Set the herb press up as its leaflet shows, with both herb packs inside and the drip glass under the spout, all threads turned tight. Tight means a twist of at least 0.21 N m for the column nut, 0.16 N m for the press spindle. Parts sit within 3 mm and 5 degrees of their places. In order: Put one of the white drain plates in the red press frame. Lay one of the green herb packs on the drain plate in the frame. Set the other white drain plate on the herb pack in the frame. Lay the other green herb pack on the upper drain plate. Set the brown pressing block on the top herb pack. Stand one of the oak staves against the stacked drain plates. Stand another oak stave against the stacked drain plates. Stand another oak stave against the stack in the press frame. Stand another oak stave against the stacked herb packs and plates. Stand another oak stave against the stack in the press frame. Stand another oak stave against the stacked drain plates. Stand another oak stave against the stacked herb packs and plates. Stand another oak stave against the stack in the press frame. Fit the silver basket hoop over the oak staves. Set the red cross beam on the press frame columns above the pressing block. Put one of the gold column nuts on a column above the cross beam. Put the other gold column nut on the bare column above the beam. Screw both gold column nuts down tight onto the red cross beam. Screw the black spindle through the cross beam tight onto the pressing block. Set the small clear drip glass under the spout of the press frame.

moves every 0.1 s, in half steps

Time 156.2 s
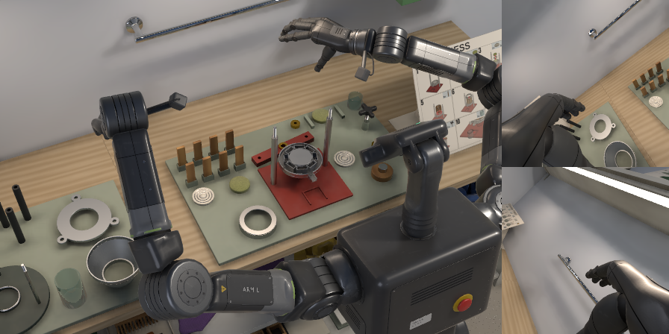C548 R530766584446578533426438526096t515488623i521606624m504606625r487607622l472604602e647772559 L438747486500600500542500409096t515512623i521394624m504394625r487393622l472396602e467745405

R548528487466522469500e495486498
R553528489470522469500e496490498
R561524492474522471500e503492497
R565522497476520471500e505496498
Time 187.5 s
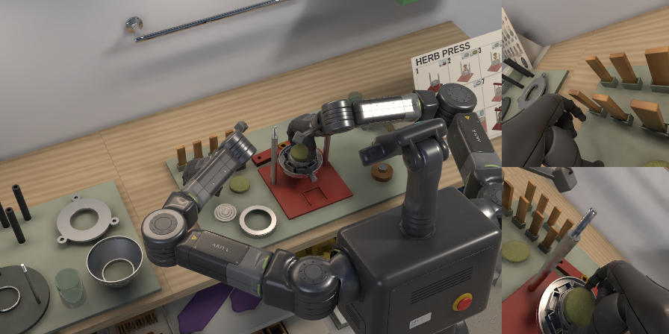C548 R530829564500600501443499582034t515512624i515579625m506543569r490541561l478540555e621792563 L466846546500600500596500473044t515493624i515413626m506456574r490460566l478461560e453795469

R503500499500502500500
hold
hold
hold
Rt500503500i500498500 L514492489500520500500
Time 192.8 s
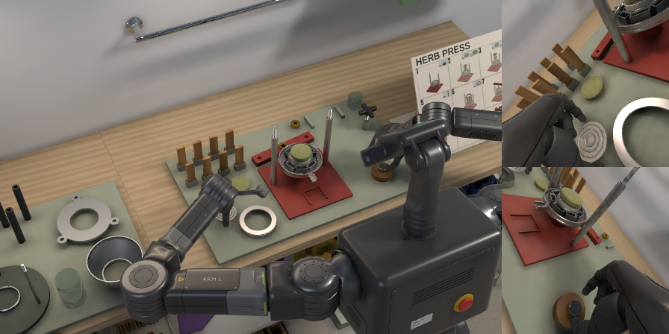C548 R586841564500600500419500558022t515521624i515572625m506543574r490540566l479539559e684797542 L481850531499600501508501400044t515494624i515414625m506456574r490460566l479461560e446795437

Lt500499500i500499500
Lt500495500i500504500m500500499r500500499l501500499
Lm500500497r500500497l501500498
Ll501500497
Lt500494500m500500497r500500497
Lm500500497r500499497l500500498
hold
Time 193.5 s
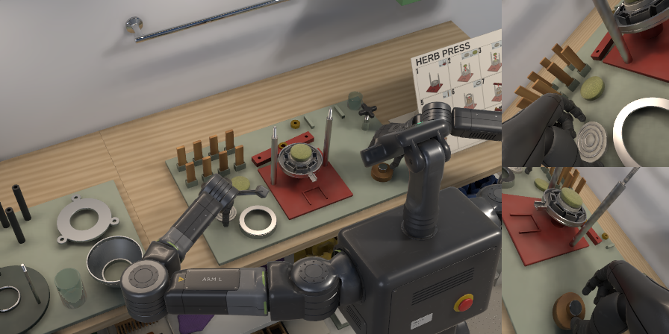C548 R586840564500600500419500558022t515521624i515572625m506543574r490540566l479539559e684797542 L481850531499600501508501400044t515494624i515414625m506456570r490460563l479461557e446795437

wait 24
L500506496
L500504496
hold
hold
hold
Li500505500l500499499
hold
hold
Lt501494500i501505500
hold
hold
hold
hold
hold
hold
hold
hold
hold
hold
hold
hold
hold
hold
hold
hold
hold
hold
L501502498
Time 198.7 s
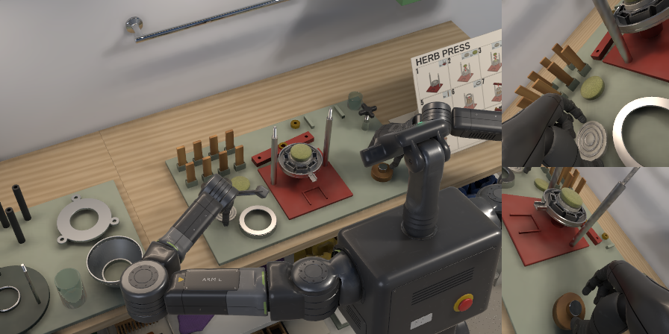C548 R586840564500600500419500558022t515521624i515572625m506543574r490540566l479539559e684797542 L481850531499600501508501400040t515491624i515417625m506456569r490459561l478460555e446795436

L501498498
L501496498
L501494498t500496500i500505500r500500499
L501488498
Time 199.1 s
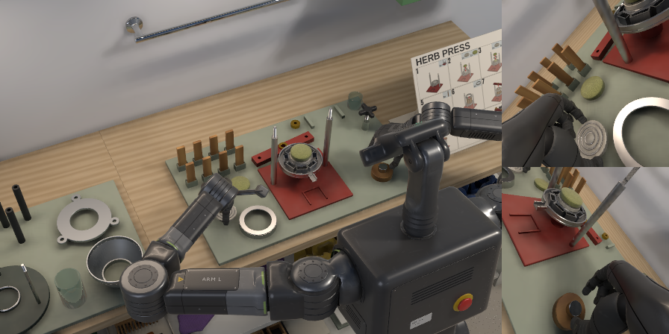C548 R586841565500600499419500558022t515521624i515572625m506543574r490540566l479539559e684797542 L481850531499600500508500400035t515488624i515419625m506456569r490459561l478460555e446795436

L502478496t500496500
L508468497t500495500
L519458498500498500500e499480506
L543444498t500495500i500504500
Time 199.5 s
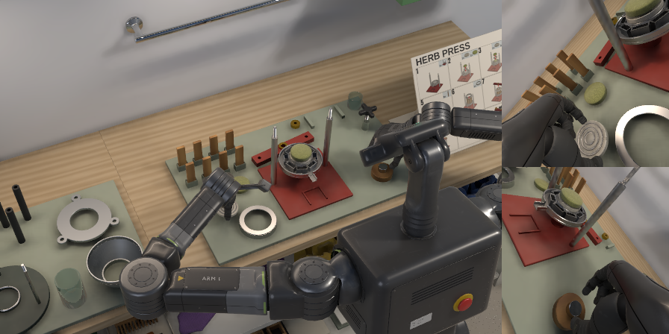C548 R586840565500600500419500558022t515521624i515572625m506543574r490540566l479539559e684797542 L483843531499600500509500400035t515487624i515419625m506456569r490459560l478460555e446793437

L566434495500496500500
L587432491500496500500
L595436490500494500500
L598440492500494500500
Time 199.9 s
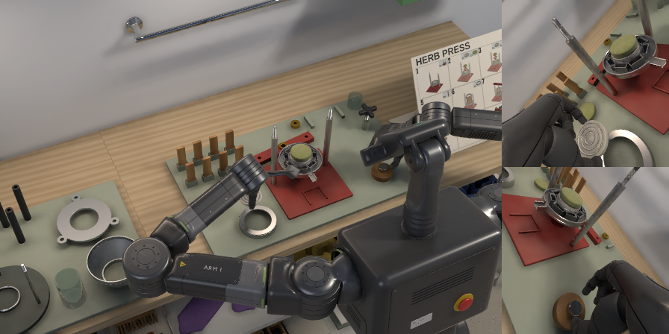C548 R586841565500600499419500558022t515521624i515572625m506543574r490540566l479539559e684797542 L499831529499600501512501401035t515487624i515419626m506456569r490459560l478460555e447789446

L600442493500494500500e521460589
R501498498 L600444497500496500500e529452595
L599442504499494502500
L596440515498494499500
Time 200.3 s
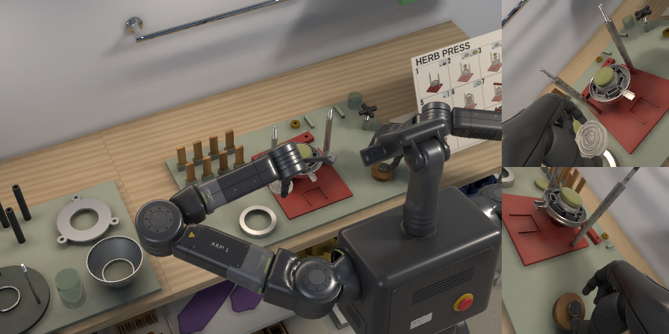C548 R586841565500600500419500558022t515521624i515572625m506543574r490540566l479539559e684797542 L516822529499600501515501401035t515487624i515419626m506456569r490459560l478460555e452781464

L590438530500494500500
L571442552500494500500
L549446571500494500500
L524454588500494500500e549472555
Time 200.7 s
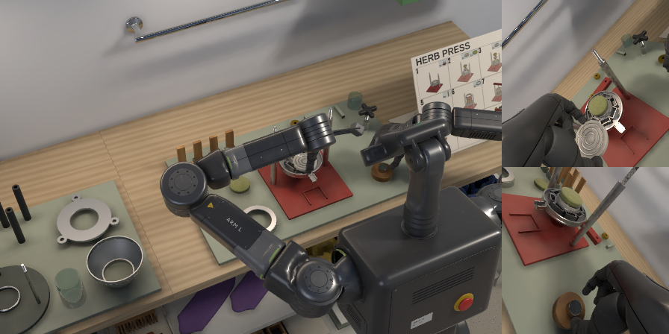C548 R586841565500600500419500558022t515521624i515572625m506543574r490540566l479539559e684797542 L531810539499600500520500402035t515487624i515419626m506456569r490459560l478460555e464772482

L506466597e542480543
L494490594502496501500
L490516584503496499500
L490548566503496499500
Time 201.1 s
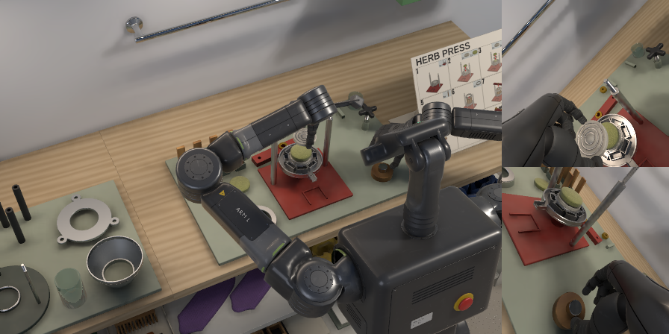C548 R586841565500600499419500558022t515521624i515572625m506543574r490540566l479539559e684797542 L531808557499600500522500403035t515487624i515419626m506456569r490459560l478460555e471771490

L492572547503496499500
L496576524
L497564507502498501500
L498538499
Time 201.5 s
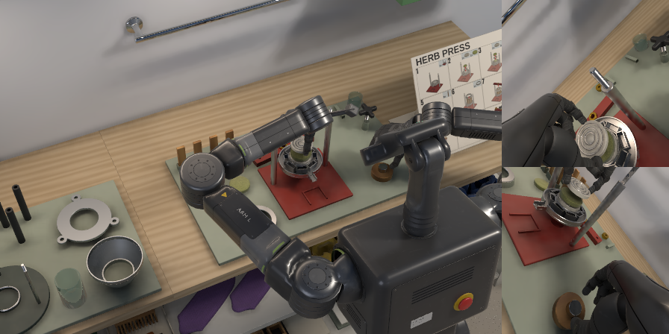C548 R586841565500600499419500558022t515521624i515572625m506543574r490540566l479539559e684797542 L530822564499600500525501403035t515487624i515419626m506456569r490459560l478460555e472779493

hold
L499500497
hold
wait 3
L497498497
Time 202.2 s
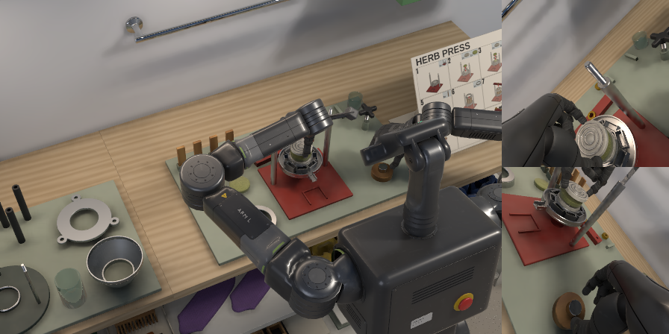C548 R586841565500600499419500558022t515521624i515572625m506543574r490540566l479539559e684797542 L530823564498600501525501403035t515487624i515419626m506456569r490459560l478460555e472780493

hold
hold
hold
L498498495
L499498493501498498500
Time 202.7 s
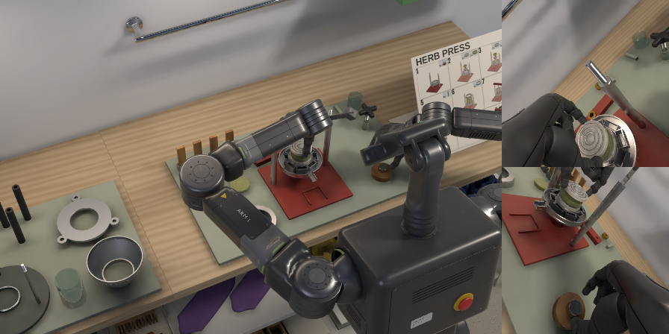C548 R586841565500600499419500558022t515521624i515572625m506543574r490540566l479539559e684797542 L530823564498600501524501403035t515487624i515419626m506456569r490459560l478460555e472780493

L499502493e497494497
L500506496e500496500
L499508497
L499506497
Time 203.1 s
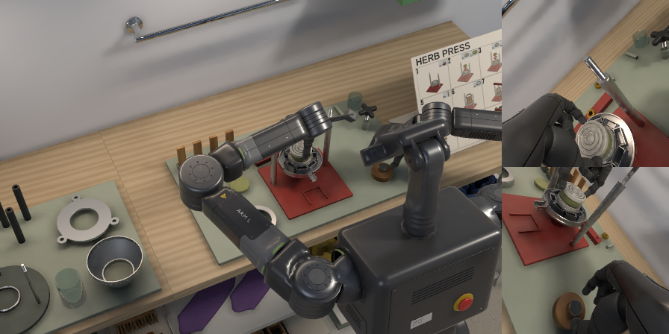C548 R586841565500600499419500558022t515521624i515572625m506543574r490540566l479539559e684797542 L530825563499600501525501403035t515487624i515419626m506456569r490459560l478460555e471780493

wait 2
Lt500497500i501504500
Lt500499500i500501500
Lt500501500i500499500
Lt500501500i500499500
Lt500502500i500498500
L499498497500500500500t500503500i500497500
